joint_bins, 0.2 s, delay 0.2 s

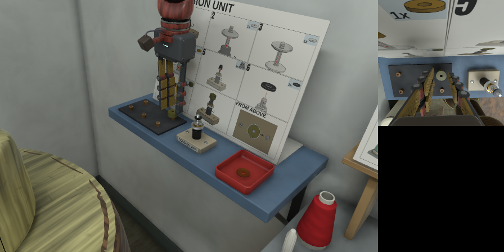R joints -10 18 33 95 1 32 22, 562 93 55, 1 1 -100, -23 -97 -1, 32. Torso joints 260. Base. Camera -24 -294 409, 74 43 -51, 52 -85 5

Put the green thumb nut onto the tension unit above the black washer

128 129 128 128 128 127 128 62 128 128 128 128
